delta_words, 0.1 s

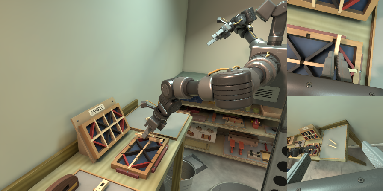R 432 58 1300, -80 58 -19, 9 42 90, 110. L 19 456 794, -46 86 22, 43 0 90, 7. Camera 509, 1 32 95, 100 -2 0

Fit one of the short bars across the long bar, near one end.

R away 1 tipaway 0 L right 1 down 5 near 7 ccw 1 close 6
